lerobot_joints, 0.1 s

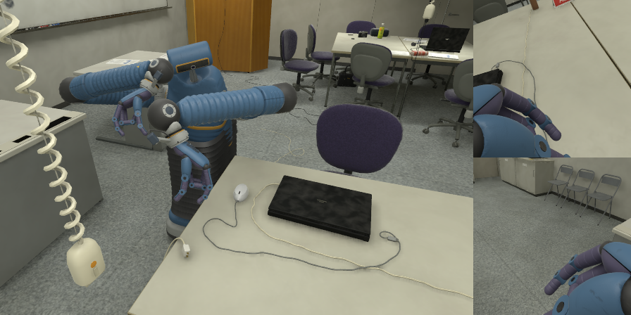R joints 128 13 -76 96 57 -116 143, 788 109 1078, 55 29 -79, 47 -88 0, 36, tips 16 5 144, 15 77 142, 6 35 80, -9 31 71. L joints 140 36 -111 74 -101 105 -39, 949 383 996, 39 -2 -92, 26 -96 13, 29, tips 16 -10 144, 15 -72 142, 6 -35 80, -9 -31 71. Torso joints 112. Camera 1554 717 1525, -82 -27 -51, -32 95 1
{"right_j1.pos": 127.5, "right_j2.pos": 13.0, "right_j3.pos": -75.9, "right_j4.pos": 96.2, "right_j5.pos": 56.6, "right_j6.pos": -115.9, "right_j7.pos": 143.2, "right_grip.pos": 31, "right_thumb_x.pos": 15.6, "right_thumb_y.pos": 4.6, "right_thumb_z.pos": 143.6, "right_index_x.pos": 14.9, "right_index_y.pos": 76.6, "right_index_z.pos": 142.2, "right_middle_x.pos": 6.3, "right_middle_y.pos": 34.6, "right_middle_z.pos": 80.3, "right_ring_x.pos": -8.6, "right_ring_y.pos": 31.0, "right_ring_z.pos": 70.5, "left_j1.pos": 140.0, "left_j2.pos": 36.1, "left_j3.pos": -110.7, "left_j4.pos": 73.9, "left_j5.pos": -100.9, "left_j6.pos": 105.3, "left_j7.pos": -38.6, "left_grip.pos": 25, "left_thumb_x.pos": 16.0, "left_thumb_y.pos": -9.8, "left_thumb_z.pos": 144.0, "left_index_x.pos": 14.9, "left_index_y.pos": -71.6, "left_index_z.pos": 141.9, "left_middle_x.pos": 6.3, "left_middle_y.pos": -35.1, "left_middle_z.pos": 79.6, "left_ring_x.pos": -8.7, "left_ring_y.pos": -31.2, "left_ring_z.pos": 70.6, "t1.pos": 111.7}

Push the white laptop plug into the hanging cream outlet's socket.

{"right_j1.pos": 127.6, "right_j2.pos": 13.0, "right_j3.pos": -75.8, "right_j4.pos": 96.2, "right_j5.pos": 56.6, "right_j6.pos": -115.9, "right_j7.pos": 143.1, "right_grip.pos": 30, "right_thumb_x.pos": 15.3, "right_thumb_y.pos": 6.3, "right_thumb_z.pos": 144.3, "right_index_x.pos": 14.9, "right_index_y.pos": 77.3, "right_index_z.pos": 142.7, "right_middle_x.pos": 7.2, "right_middle_y.pos": 34.5, "right_middle_z.pos": 80.4, "right_ring_x.pos": -8.6, "right_ring_y.pos": 31.0, "right_ring_z.pos": 70.5, "left_j1.pos": 139.4, "left_j2.pos": 32.7, "left_j3.pos": -115.4, "left_j4.pos": 69.1, "left_j5.pos": -93.1, "left_j6.pos": 107.9, "left_j7.pos": -37.7, "left_grip.pos": 24, "left_thumb_x.pos": 15.0, "left_thumb_y.pos": -10.5, "left_thumb_z.pos": 143.7, "left_index_x.pos": 14.9, "left_index_y.pos": -70.9, "left_index_z.pos": 141.9, "left_middle_x.pos": 6.5, "left_middle_y.pos": -34.1, "left_middle_z.pos": 80.8, "left_ring_x.pos": -8.7, "left_ring_y.pos": -31.1, "left_ring_z.pos": 70.7, "t1.pos": 111.3}
